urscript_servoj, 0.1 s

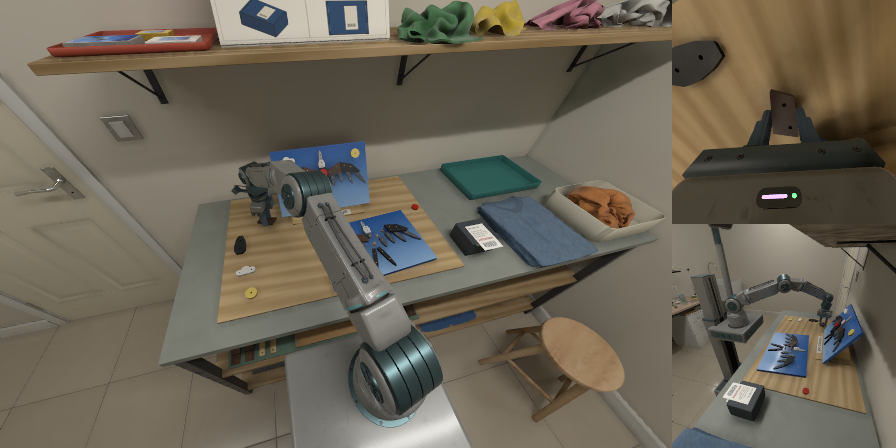R joints -14 64 18 53 -18 65 -42, 700 247 873, 0 0 -100, 95 -32 0, 34. Torso joints 532. Base. Head -14 47. Camera 2 131 1543, 66 -17 -73, -25 -97 0
servoj([-0.2362, 1.1213, 0.3094, 0.9324, -0.3082, 1.1274, -0.7314])
rq_move(175)
set_torso([0.532])
set_base([0.000, 0.000, 0.0000])
set_head([-0.2527, 0.8214])

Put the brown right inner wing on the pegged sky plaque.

servoj([-0.1428, 0.9842, 0.3354, 1.1350, -0.3123, 1.0783, -0.8343])
rq_move(205)
set_base([0.000, 0.000, -0.0004])
set_head([-0.2515, 0.8216])
